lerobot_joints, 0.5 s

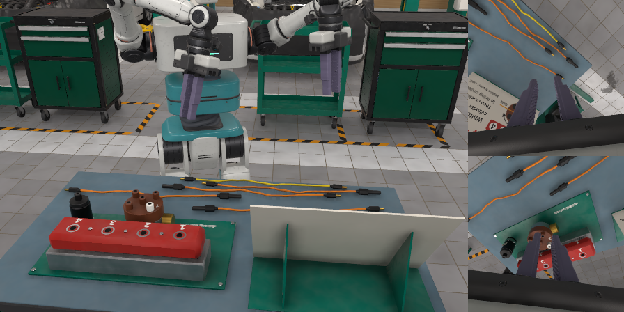R joints 136 7 -127 82 -55 81 -71, 506 -98 319, 17 -23 -96, 80 60 0, 20. L joints 138 43 -125 84 -64 91 -119, 511 319 363, 12 7 -99, -50 87 0, 30. Torso joints 386. Base. Camera 1616 -183 759, -87 17 -46, 19 98 -1
{"right_j1.pos": 136.5, "right_j2.pos": 6.9, "right_j3.pos": -127.4, "right_j4.pos": 82.4, "right_j5.pos": -54.6, "right_j6.pos": 80.6, "right_j7.pos": -71.5, "right_grip.pos": 16, "left_j1.pos": 138.4, "left_j2.pos": 43.0, "left_j3.pos": -125.5, "left_j4.pos": 83.6, "left_j5.pos": -64.3, "left_j6.pos": 91.3, "left_j7.pos": -119.2, "left_grip.pos": 24, "t1.pos": 386.1, "forward.pos": 0.0, "left.pos": 0.0, "turn_left.pos": 0.0}

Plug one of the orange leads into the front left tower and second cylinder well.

{"right_j1.pos": 124.3, "right_j2.pos": -3.2, "right_j3.pos": -128.0, "right_j4.pos": 77.6, "right_j5.pos": -59.6, "right_j6.pos": 81.6, "right_j7.pos": -43.3, "right_grip.pos": 16, "left_j1.pos": 129.0, "left_j2.pos": 52.3, "left_j3.pos": -123.4, "left_j4.pos": 91.5, "left_j5.pos": -78.7, "left_j6.pos": 85.7, "left_j7.pos": -104.9, "left_grip.pos": 24, "t1.pos": 386.1, "forward.pos": 0.0, "left.pos": 0.0, "turn_left.pos": 0.0}
